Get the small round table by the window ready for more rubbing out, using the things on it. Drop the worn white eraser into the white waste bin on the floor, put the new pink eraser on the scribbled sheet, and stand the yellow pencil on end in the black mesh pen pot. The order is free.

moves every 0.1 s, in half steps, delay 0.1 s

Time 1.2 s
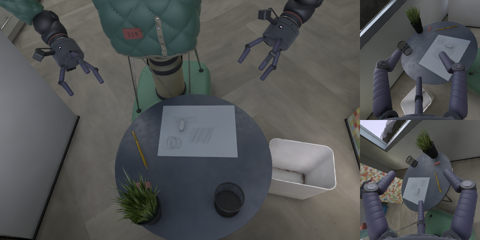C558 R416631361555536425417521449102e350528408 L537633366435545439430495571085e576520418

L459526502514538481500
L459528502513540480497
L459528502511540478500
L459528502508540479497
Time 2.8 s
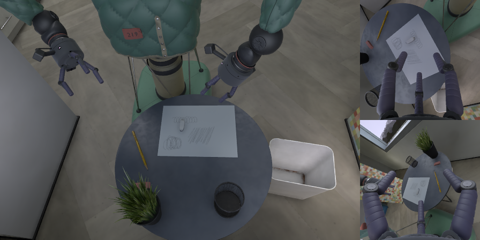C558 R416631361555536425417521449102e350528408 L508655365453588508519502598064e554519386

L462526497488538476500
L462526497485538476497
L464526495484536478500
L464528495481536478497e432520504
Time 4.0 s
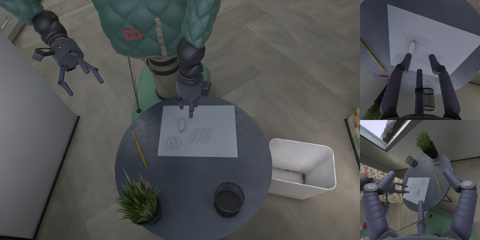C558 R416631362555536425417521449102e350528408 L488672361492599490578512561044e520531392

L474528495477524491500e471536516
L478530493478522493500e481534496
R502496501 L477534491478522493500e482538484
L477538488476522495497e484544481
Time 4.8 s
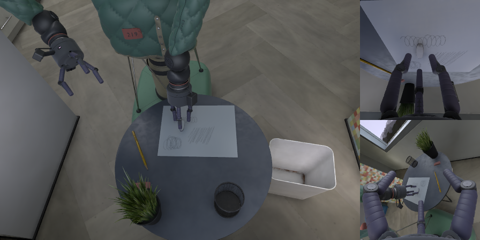C558 R416631361555536425417521449102e350528408 L480686357495594467592517535043e511546393

hold
hold
hold
L500498500
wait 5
L502496501
hold
hold
hold
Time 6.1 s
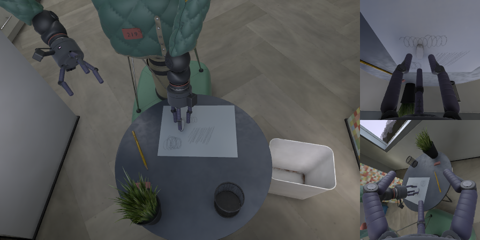C558 R416631361555536425417521449102e350528408 L480686357495594466592517534041e512548393

L502498501
L502502501
L500506500
L500510500e501510486
L500512497
L498512499500502500500
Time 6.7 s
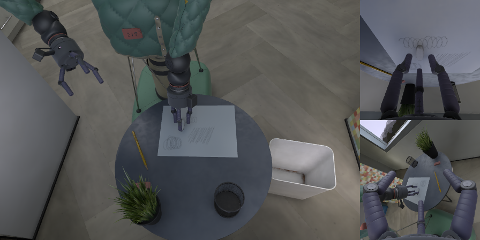C558 R416631362555536425417521449102e350528408 L480688357495594466592517534041e512549392

L498510499e499514484
L500510500e502512481
L502510501
L502512501
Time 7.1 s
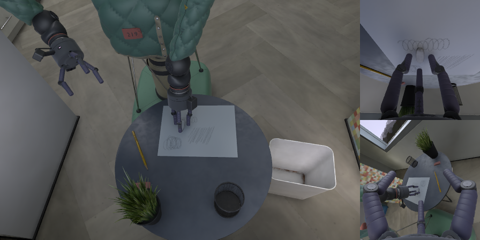C558 R416631362555536425417521449102e350528408 L480690357495594466593517534041e512551389

L502498501
hold
L500498500
hold
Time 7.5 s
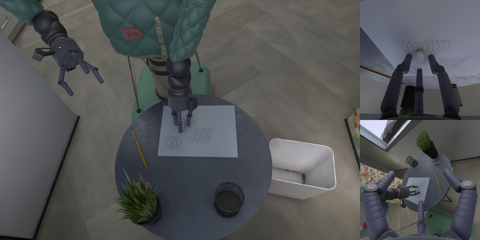C558 R416631362555536425417521449102e350528408 L480691357495594466593517534041e512551389

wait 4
L502496501500498500490
L502496501500498500490e500500490
L500496500500500500490
L500496500498500499470
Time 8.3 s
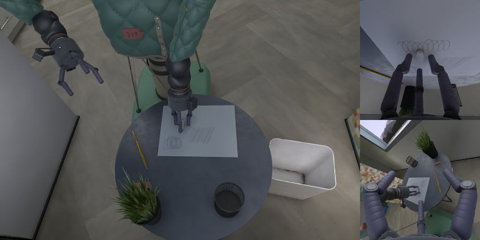C558 R416631361555536425417521449102e350528408 L480691357495594466592517534037e512551388

hold
L500498503500500500500
L500496503
L502486501
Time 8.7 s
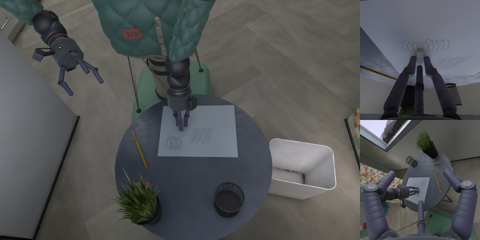C558 R416631362555536425417521449102e350528408 L480690357496594466592517534020e511551388

L504474501
L510458500
L514448498
L511458498
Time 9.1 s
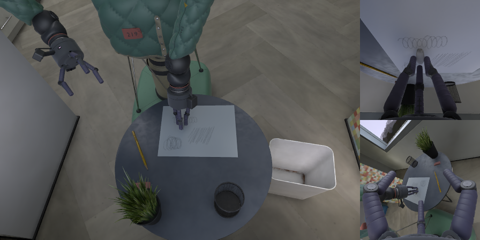C558 R416631361555536425417521449102e350528408 L481687357495594466592517534020e512548388

hold
hold
hold
hold
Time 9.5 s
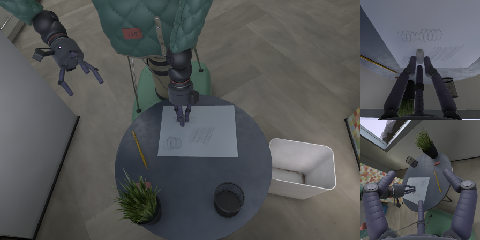C558 R416631361555536425417521449102e350528408 L482682356495594466592517534020e513543389

L525498496501496496500
L552498494503492490500
L587500490508486483500
L610500487511482478500
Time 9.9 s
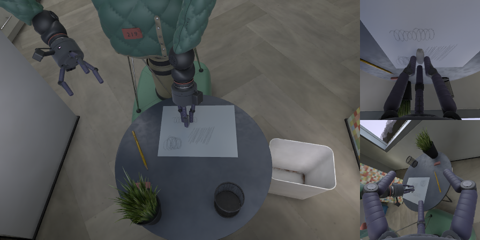C558 R416631362555536425417521449102e350528408 L488682355500594467592513537020e515543389

L625500483515478476500
L631500485517474478500
L632500486519470482500
L632500486519468484500e561502465
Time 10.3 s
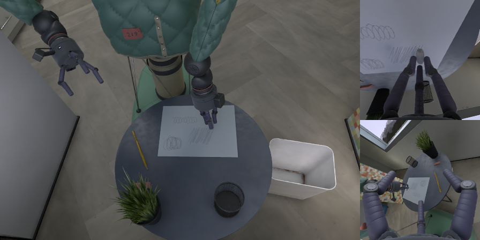C558 R416631361555536425417521449102e350528408 L510682352516596477587497550020e524542384

L631500485517468490500e566504472
L628500485514466495500e570502480
L628502485509464502500
L626506484504464505500
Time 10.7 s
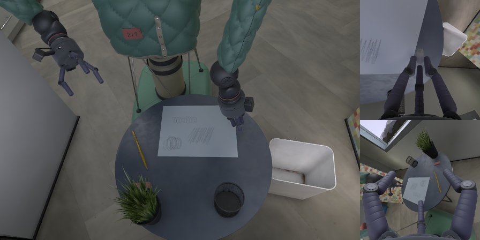C558 R416631361555536425417521449102e350528408 L533683349524597491574488566019e535542380

L626516481497466508500
L623524482491468508500
L619536481486470509500
L615548483482472507500
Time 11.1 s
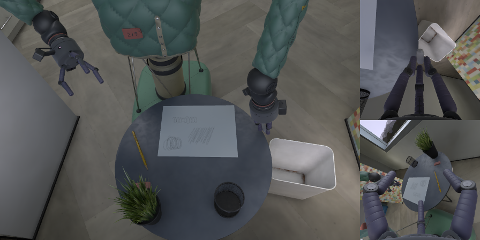C558 R416631362555536425417521449102e350528408 L556687346521598494559492580019e549545381

L608562483479476505500
L599574484479480502500
L588586486480484500500
L577596487481486498500
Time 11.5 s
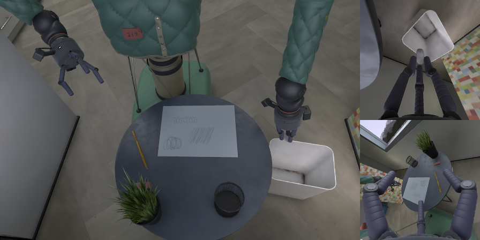C558 R416631362555536425417521449102e350528408 L575699343519597485547504588019e558557386

L566604489484488498500
L557608490487490498500
L548610493488492496500
L540608493490494497500
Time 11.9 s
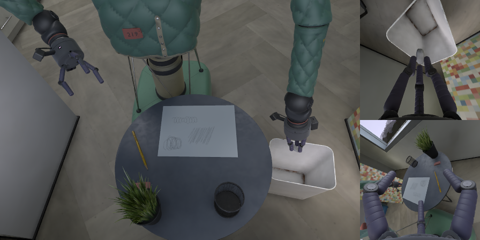C558 R416631361555536425417521449102e350528408 L587718341521595478540512591019e561579390

L532598494490494497500
L526584495
L522572494494496498500
L519560494494498498500
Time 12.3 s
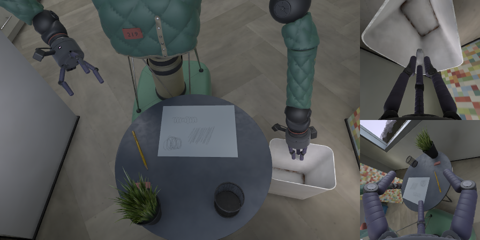C558 R416631362555536425417521449102e350528408 L594736340522594474537516592019e560600392

L515548496495498496500
L510534497497498498526
hold
hold
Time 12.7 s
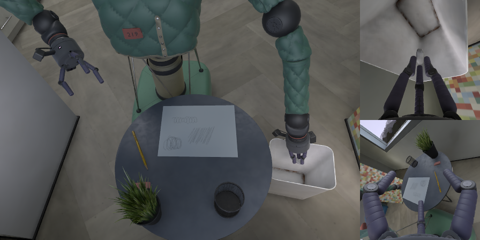C558 R416631361555536425417521449102e350528408 L597745339524593473535518592020e558612393

hold
hold
L497498500
hold
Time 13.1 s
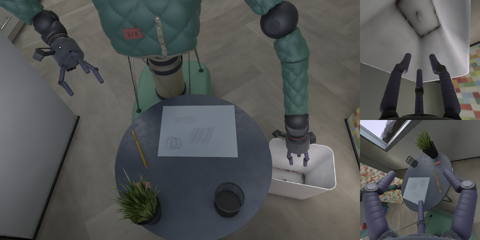C558 R416631361555536425417521449102e350528408 L597745339524593472535518592046e557614394

hold
hold
hold
hold
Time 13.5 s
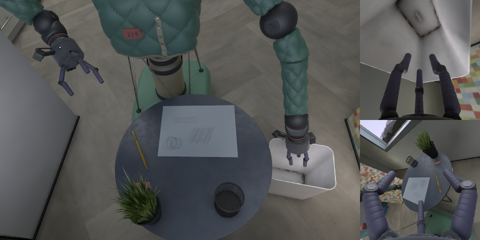C558 R416631361555536425417521449102e350528408 L596746339524593472535518592046e556614394

hold
L498494503
hold
hold
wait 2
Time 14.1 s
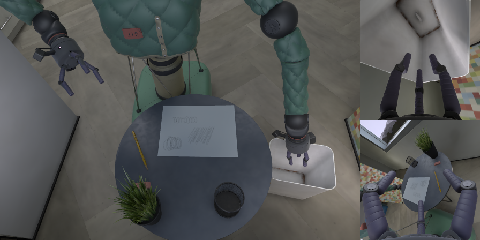C558 R416631361555536425417521449102e350528408 L596746339524593472535518592046e557614394

L500476500
L499458502498500499504
L499436502498500499500
L492428507
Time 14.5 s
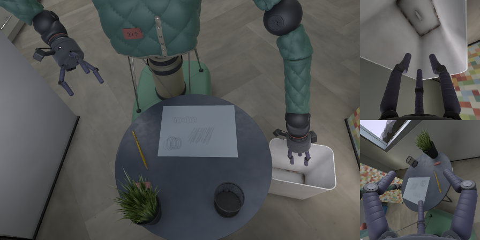C558 R416631361555536425417521449102e350528408 L597742339524593472535518592046e558611393

L490422510500500500522
L480422520
L475420527502500501534
L468422536
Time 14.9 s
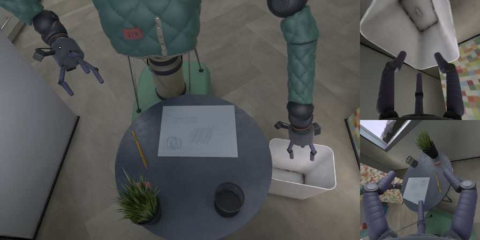C558 R416631361555536425417521449102e350528408 L595728341525593472535518592070e558597395

L465428541502500501527
L466442539
L472456531
L481474518
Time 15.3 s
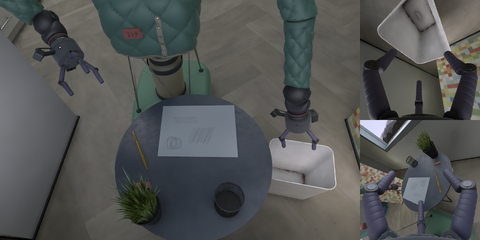C558 R416631362555536425417521449102e350528408 L590716347525593472535518592102e554584400

L490488510
hold
hold
hold
R501500498495494504500
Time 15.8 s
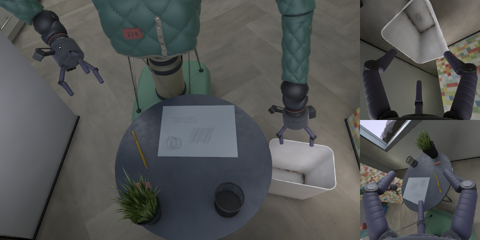C558 R416631361555536425417521449102e350528408 L588714349524593472535518592102e553581402

R505504494491488508497
R507508488485478514500
R510510483480472517495
R512512481476470519500
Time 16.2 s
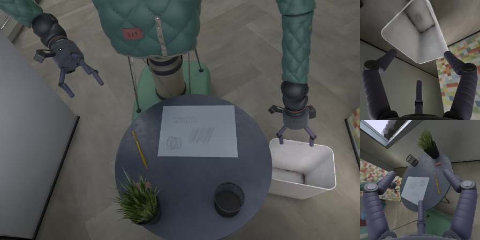C558 R417632360558535427419515443102e350529407 L588714349524593473535518592102e553581402

R513512480476468519500
R513512482475468521500
R512512481475468521496
R512512481475468521500
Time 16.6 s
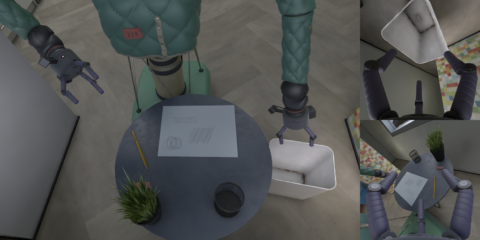C558 R419635356568532434432495427097e351532403 L588714349524593473535518592102e553581402

R511514478475470521500
R511514478473470520500
R512514481473470520496
R512512481473470520500
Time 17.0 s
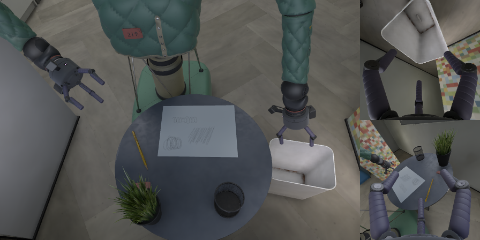C558 R421638352576531443449475418093e353535399 L588714349524593473535518592102e553581402

R512512481473470520500
R510514480473470520500
R512514481471470519496
R510514480471470519500
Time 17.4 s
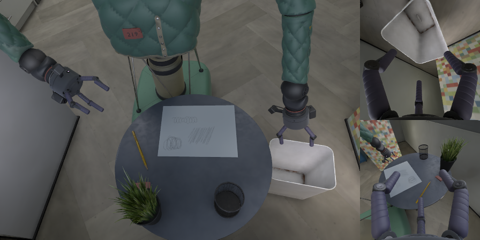C558 R423641349582532453470455416089e355537395 L588714349524593473535518592102e553581402

R512514481471470519500
R511512478471470519500
R512514481471470519496
R510514480471470519500
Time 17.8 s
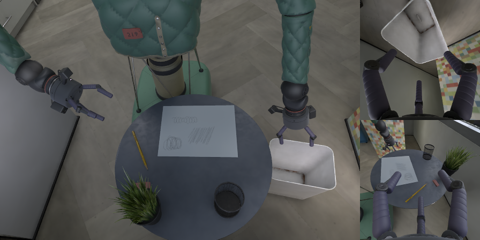C558 R426644345586535463492438422085e358539391 L588714349524593473535518592102e553581402

R510514480470470517500
R510514480470472517500
R512514481470472517496
R510514480470472517500
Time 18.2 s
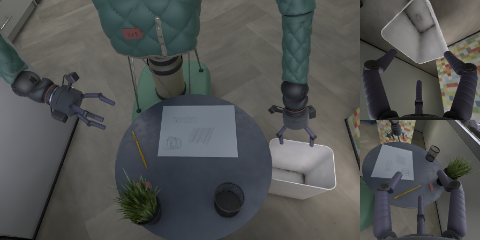C558 R428647341588538473513425436081e361542387 L588714349524593473535518592102e553581402

R510514480470470517500
R510514480470470517500
R510514480470470517497
R510514480470470517500
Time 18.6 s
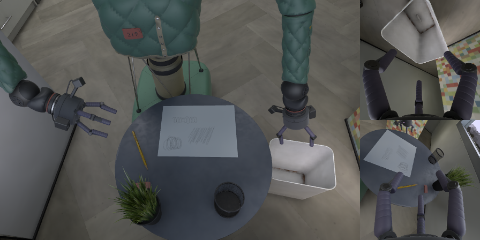C558 R430650337588544481532416455077e365543383 L588714349524593473535518592102e553581402

R510514480471470516500
R510514480471470516500
R508514479469470515496
R508514479468470516500
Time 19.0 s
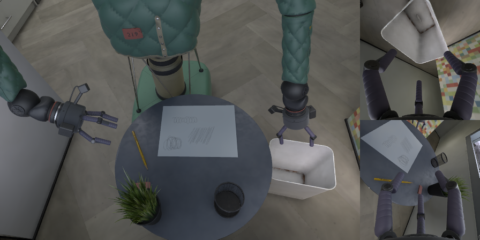C558 R432653333586550489547414479074e370545379 L588714349524593473535518592102e553581402

R510514480469470515500
R510514480471470516500
R510514480471470516496
R508514479469470515500
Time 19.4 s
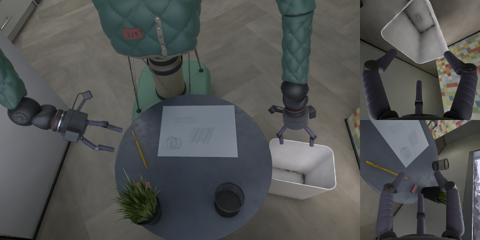C558 R434656329583556496556418505070e374547376 L588714349524593473535518592102e553581402

R508514479469470515500
R508516479469468515500
R508514479471468516496
R508516479471468516500
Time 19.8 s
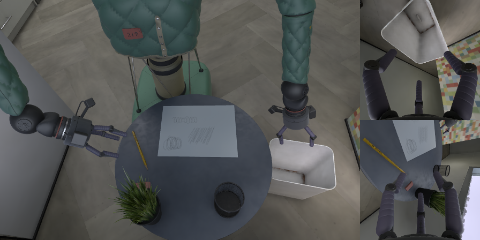C558 R435659325577563500560427532066e379548374 L588714349524593473535518592102e553581402

R510516480472468514500
R508514479470468513500
R510516480470468513496
R509514477469468515500
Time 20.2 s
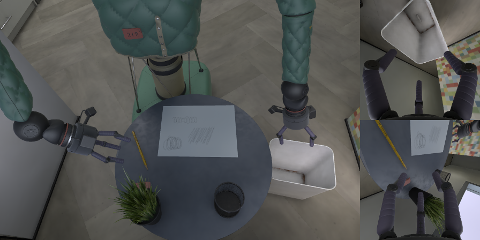C558 R437663321571570503557440556062e384550371 L588714349524593473535518592102e553581402

R508516479471468516500
R508516479472468514500
R508518479472468514496
R509516477472468514500
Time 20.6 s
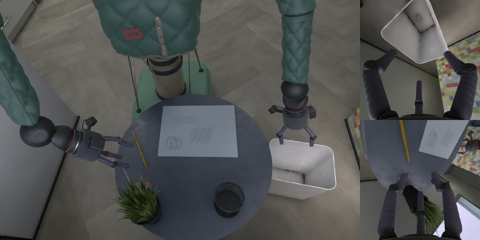C558 R439666317564577503548457576058e389551369 L588714349524593473535518592102e553580402

R510518480472466514500
R508516479472466514500
R510518480474466515497
R509518477474468515500
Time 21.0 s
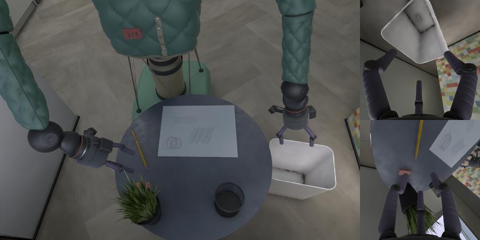C558 R441670313556583502533475591054e393554368 L588714349524593473535518592102e553580402

R509520477474466515500
R511520478472466514500
R511520478472466514496
R510522480474466515500
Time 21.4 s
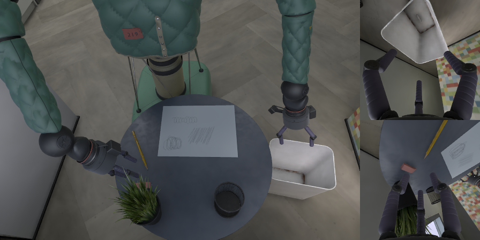C558 R443674308548588499514493599051e398556367 L588714349524593473535518592102e553580402

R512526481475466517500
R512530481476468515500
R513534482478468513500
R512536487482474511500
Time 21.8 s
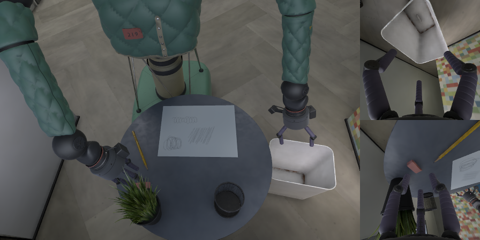C558 R445679304540591495492509599047e403560366 L588714349524593473535518592102e553580402

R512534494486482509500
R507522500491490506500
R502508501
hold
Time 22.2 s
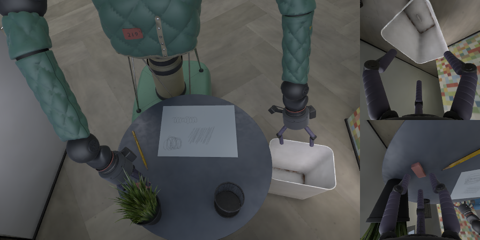C558 R447686302535593491478517596047e407565366 L588714349524593473535518592102e553580402

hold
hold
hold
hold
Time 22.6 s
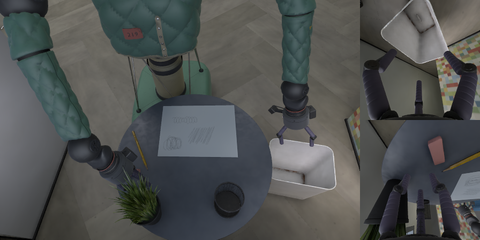C558 R447686302535593491478518596047e407565366 L588714349524593473535518592102e553580402

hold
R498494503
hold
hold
